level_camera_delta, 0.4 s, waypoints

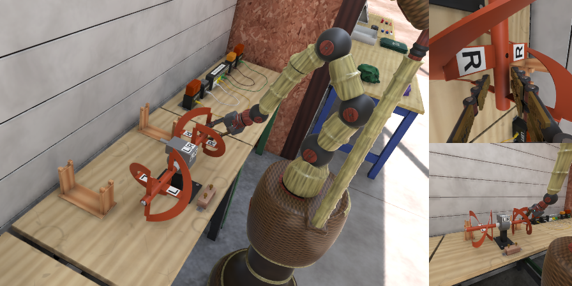R 135 888 1228, -68 69 25, -63 -72 29, 40. Base. Camera 1059, 11 60 79, 98 -19 0

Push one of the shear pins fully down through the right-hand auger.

R529437464502488512500 B501500500
